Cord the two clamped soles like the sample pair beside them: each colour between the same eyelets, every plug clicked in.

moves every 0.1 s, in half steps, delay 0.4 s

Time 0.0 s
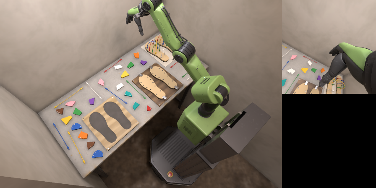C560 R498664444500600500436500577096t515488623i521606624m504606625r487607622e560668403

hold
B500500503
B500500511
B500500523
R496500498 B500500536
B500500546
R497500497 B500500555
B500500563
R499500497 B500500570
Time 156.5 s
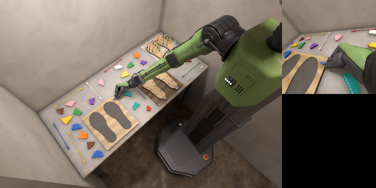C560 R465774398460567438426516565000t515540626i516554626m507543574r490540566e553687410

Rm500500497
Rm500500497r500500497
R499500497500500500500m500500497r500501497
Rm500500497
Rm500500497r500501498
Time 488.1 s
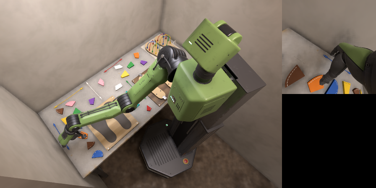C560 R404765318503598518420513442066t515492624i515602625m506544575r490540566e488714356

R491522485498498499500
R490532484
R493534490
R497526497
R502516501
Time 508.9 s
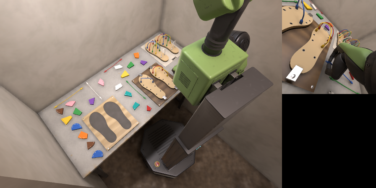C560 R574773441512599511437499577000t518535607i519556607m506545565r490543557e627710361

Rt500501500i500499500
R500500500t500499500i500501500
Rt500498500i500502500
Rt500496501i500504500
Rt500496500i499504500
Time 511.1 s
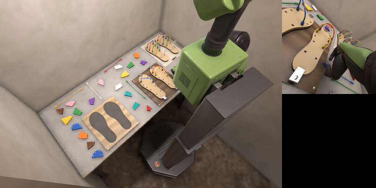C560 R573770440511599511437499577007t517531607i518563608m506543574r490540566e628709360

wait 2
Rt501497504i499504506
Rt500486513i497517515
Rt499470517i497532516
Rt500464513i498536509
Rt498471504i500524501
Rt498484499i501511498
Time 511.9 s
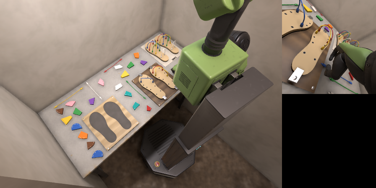C560 R573769441511599511437499577010t518529609i517566612m506544574r490540566e628709360

hold
hold
R500488509501504503500t500503501i500496501
R501476518502508505500t500511501i500488500
R502466525503510508500i500489500
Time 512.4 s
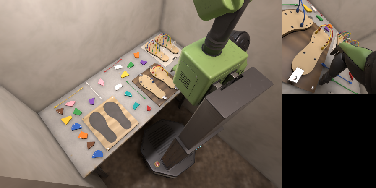C560 R573769441511599511437499577069t516489623i515602625m506544574r490540566e628709360

R503462528503512508500t500512500
R505456533504514511500t499511500i499491500
R504450535505514513500t499512500i499488500
R505446537505514513500t500513500i500488500
R504446539505514513500t500511500i500490500
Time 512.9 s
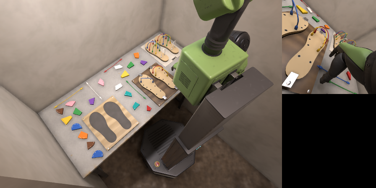C560 R574764444507599511441495581053t516499625i515590626m506544574r490540566e631709364

R504450539505514513500t500510500i500488500
R504452535504512511500t500509500i500487500
R502456529505510509500t500509500i500493500
R502464525503508508500t500510500i500495500
R502474521503508508500t500503499i501494499m500500499r500500499
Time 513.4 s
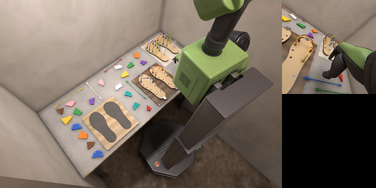C560 R574751454497599515454485587029t515516625i515576626m506544574r490540566e638707373

R501480516502506505500t500502500i500498500m499500500r500500501
R501484512501504503500t500502499i500497499r500499500
R501486507t501507499i501495499m500500498r500500498
R500492504t500501500i500500499m500500501r500500499
Rt500503499i500497499m500500499
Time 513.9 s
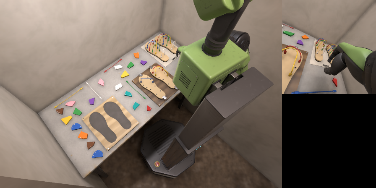C560 R574741461491598518463479591011t515527624i515563625m507544574r490540566e643706380

R500502500500500500500t499499501i499504501m500500501r500500502
Rr500500501
Rt500499501m500500501
R500500500 B500500506
B500500518
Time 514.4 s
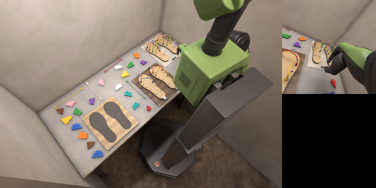C560 R575739462491598519464479591006t515531624i516560624m506544574r490540565e643705382

B500500532
B500500544
R497500501 B500500554
B500500563
R498500499 B500500570
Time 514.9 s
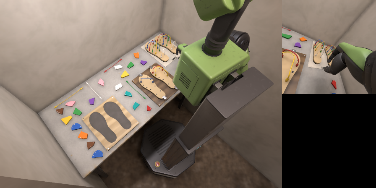C560 R571739462490598519461479590008t515530625i515563625m506544574r490540566e642705385

B500500575
R498498499 B500500578
B500500578
R498500499 B500500576
B500500572
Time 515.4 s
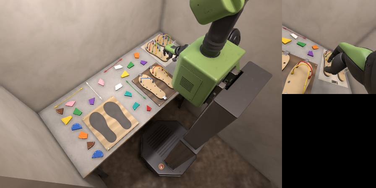C560 R545739459486598516442479579008t515530625i515563625m506544574r490540566e630706400

B500500566
B500500558
B500500548
R502500501 B500500536
B500500524
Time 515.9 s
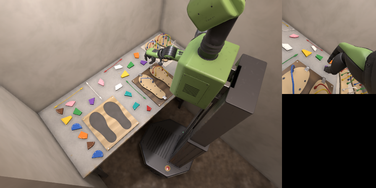C560 R515739447482598512423479560008t515530625i515563625m506544574r490540566e613706413

B500500511
R504500502 B495500502
B485500499
R503498497499500502500 B473500499
R506496496 B461500500
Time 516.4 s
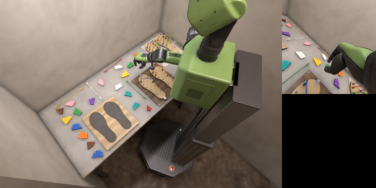C560 R501739438481598509415479548008t515530625i515563625m506544574r490540566e605706418

B451500500
B443500500
B438500500
B435500500
B435500500
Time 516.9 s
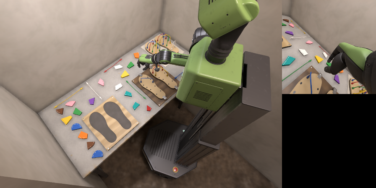C560 R513739434480598509415479549009t515530625i515563625m506544574r490540566e621705414

B436500500
B440500500
B448500500
B457500500
B468500500
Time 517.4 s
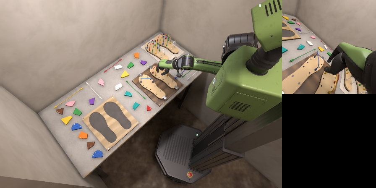C560 R546739423480598509415478549009t515530625i515563625m506544574r490540566e653705403

B479500500
B491500501
B499500509
B501500524
B500500542
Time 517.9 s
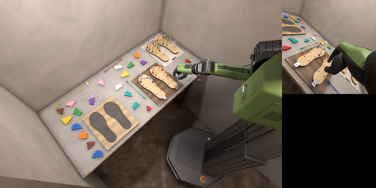C560 R569739415480598509415478549009t515530625i515563625m506544574r490540566e673705396

R499500497 B500500556
R500498496 B500500565
B500500569
B500500568
B500500562
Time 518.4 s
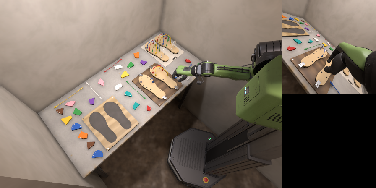C560 R561739409479598507411478541009t515530625i515563625m506544574r490540566e665705399

B500500552
B500500537
B500500520
R502500501
R503500503
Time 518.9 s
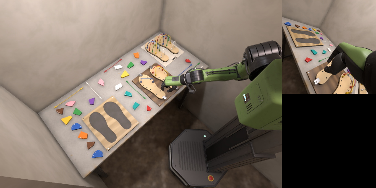C560 R543739387478598502404478519009t515530625i515563625m506544574r490540566e647706402

hold
hold
hold
R510518507493504501500
R523538517486506502500
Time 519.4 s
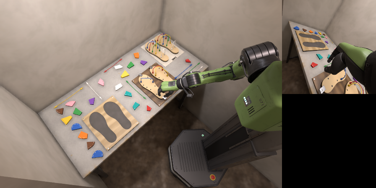C560 R540739382478598501403478514009t515530625i515563625m506544574r490540566e644705403

R529550529479508503500
R530554536473510505500
R527548541471508506500
R523538541470504508500
R522530543470502508500
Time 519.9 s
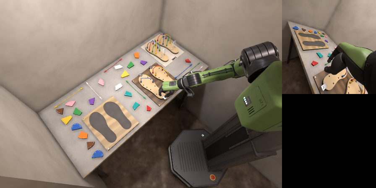C560 R543744384477597495404478518009t515530625i515563625m506544574r490540566e649700409

R521522545468500507500
R519514549467500505500
R520508553466500502500
R520502556465498499500
R522498561464498497500
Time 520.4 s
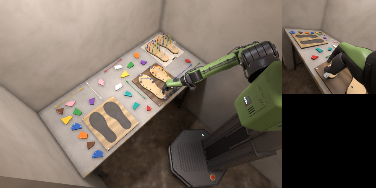C560 R550755395471591470406479528009t515530625i515563625m506544574r490540566e651686424

R524494566466500493500
R525492574467502491500
R528492581467506489500
R533494590469512486500
R537504592476518485500
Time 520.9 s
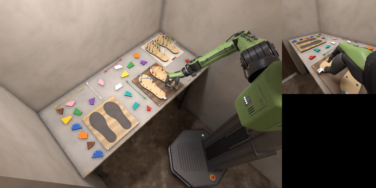C560 R556755409472577442406490533009t515530625i515563625m506544574r490540566e646673436

R543516588483524485500
R550532578491528485500
R555546567498530486500
R552550549501528487500
R544546534503524488500
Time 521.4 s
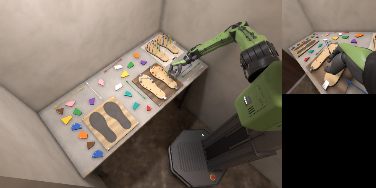C560 R564754432473563427410510542009t515530625i515563625m506544574r490540566e642668440

R530536521504516491500
R519524511504510495500
R512514503502506496500
R506508501
hold
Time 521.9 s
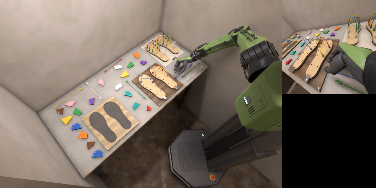C560 R577766446463565434425521562009t515530625i515563625m506544574r490540566e647673435

hold
R500500500
R500500500500500500500
Rt500502500i500498500
R495508496504502502500t500501500i500499500
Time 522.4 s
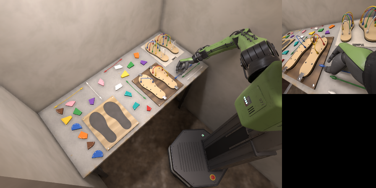C560 R579768447462567436428521566009t515530625i515563625m506544574r490540566e648674434

R490518489505504503500t500501500
R488522483505506503500
R488522483505506503500
R491518485
R493510490502502501500
R496504494
R499502497
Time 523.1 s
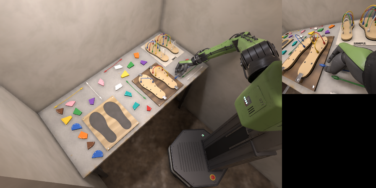C560 R577773445458568440430518569007t515531625i515562626m506544574r490540566e648679431

R500502500500500500500
Rt500505500i501496500
Ri501495500
Rt500505500i501495500
Rt500505500i500495500
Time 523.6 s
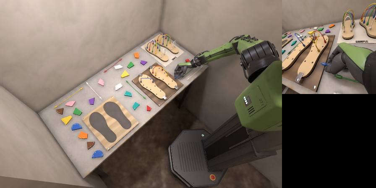C560 R576774443457569441430517570007t515531625i515562626m506544574r490540566e649681430

Rt500505500i500495500
Rt499505500i500494500
Rt500506500i501494499
Rt500508499i500498499
Rt500507499
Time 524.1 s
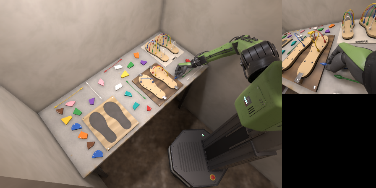C560 R576774443457569441430517570000t515538625i516556626m506544574r490540566e649681430

Rt500507497i501492497m500500499
Ri502489497m500500497r500500497
hold
Rm500500497r500500497
Ri501492498m500500497r500501497
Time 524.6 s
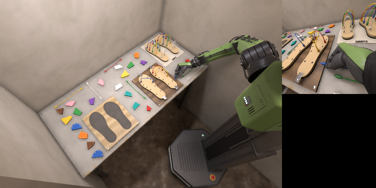C560 R576774443457569441430517570000t515542625i516557627m506544574r490540566e649681430

Rm500500497
R500492500498498499500
R499480502496496498500
R499460506492490498500
R500440509485484500500
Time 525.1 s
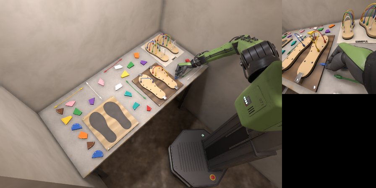C560 R576774443457569441430517570000t515538625i516553626m506544569r490541561e649681430

R498424508478478499500r500500499
R497416507475474497500t500510497i501492497m500500499
R491414505474474499500t500511497m500500498
R482416501474474503500t500512497i501491497r500501498
R465424499483476508500i502490497m500501498
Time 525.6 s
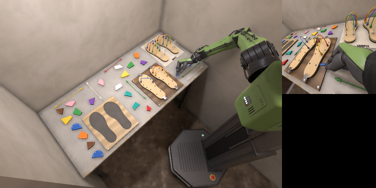C560 R576762445466562430423524559000t515538625i516553626m506544568r490541561e645670438

R445436499496478509500
R420454496512484512500
R404468493524488515500t500510497i501491497
R401476490531492519500t500509497i501492497m500499501r500500501
R406478485534492518500
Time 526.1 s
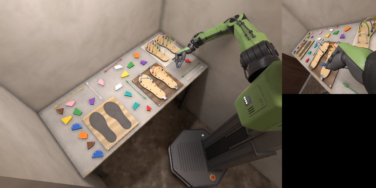C560 R569741445482549415411530536000t516539626i517554626m506544566r490542558e634658445

R414480480534494518500t500511496i501491497
R422482477534494518500t500512496i501491497
R433488473534496518500m500501499r500500499
R442490469534496518500t500510497i501494498m500501500r500499500
R451496464534498516500m500500501
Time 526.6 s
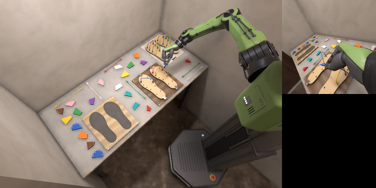C560 R545735442481567429405507532000t516538626i517552626m506544567r490542559e625653448

R458498463535498514500
R467502461535498514500r500500501
R476506462536500512500
R482506463537500511500
R486506463536500508500
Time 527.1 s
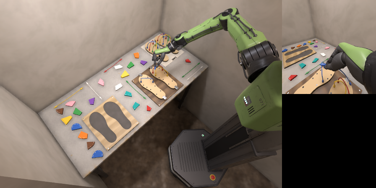C560 R529733434472583452405483527000t516537626i516552626m506544567r490541559e623654448

R489506466537500506500
R492504470538500504500
R493502472537500502500
R494500475538500500500
R495498478539498496500
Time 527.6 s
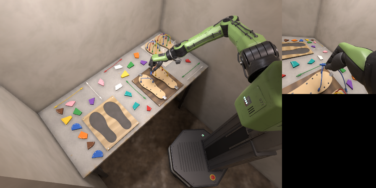C560 R524735426464591482407467518000t516537626i517552626m506544567r490541560e628665444

R496496480538498493500
R495494482536498493500
R494492484535496490500
R493490486536494488500
R492486488535494486500
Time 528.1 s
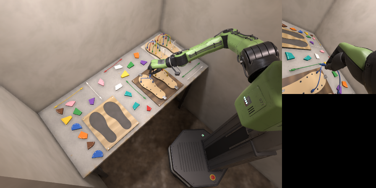C560 R523735421465593514407464505000t516537626i517552626m506544567r490541560e630680436

R492484490534494483500
R490482489533492482500
R490480489531488481500
R490478489529488480500
R491478491525490483500
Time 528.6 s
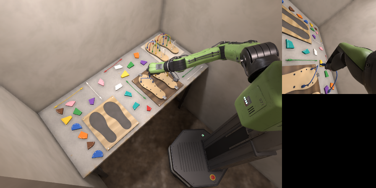C560 R521732419475587542403477491000t516537626i517552626m506544567r490541560e627693425

R491482491520490485500
R494488495513494491500
R496492498507496494500
R500496500
hold
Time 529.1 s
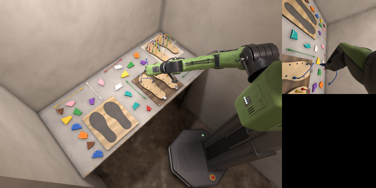C560 R519726417483578560403496478000t516537626i517552626m506544567r490541560e619701417

hold
hold
hold
B500500494
B500500480
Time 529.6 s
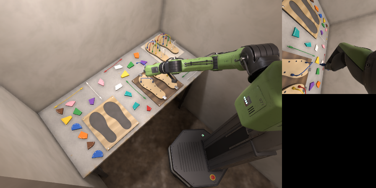C560 R519725416484577562403499476000t516537626i517552626m506544567r490541560e618701415

B500500462
B500500447
R503500503 B500500437
B500500433
B500500435
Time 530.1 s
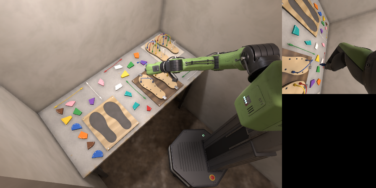C560 R524725423488577563402500481000t516537626i517552626m506544567r490541560e623701417

R501498498 B500500443
B500500457
R498498499 B500500473
B502500490
R496500498 B510500500
